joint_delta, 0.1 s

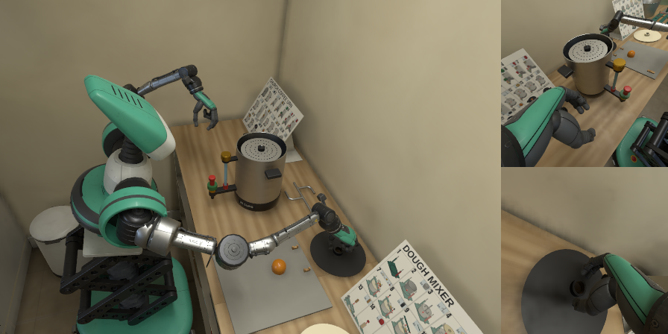R joints 88 30 -58 50 44 -66 32, 767 -311 39, -1 -1 -100, 96 -28 -1, 47, tips 15 16 125, 24 78 126, 6 78 126, -10 40 66, -21 39 60. L joints 115 91 -65 122 123 -86 24, 377 251 269, -30 -31 -90, -90 41 15, 37, tips 15 -20 124, 24 -73 125, 6 -73 125, -10 -40 66, -22 -39 60. Torso joints 145. Base. Camera 166 -917 1034, 27 72 -64, 95 -30 6

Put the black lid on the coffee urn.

R493503485498505518508491t500503500i500494500m500494500r500501500l501500500 L501500501500501499501501t500500500i500500500m500500500r500499499l500500500 B500500500
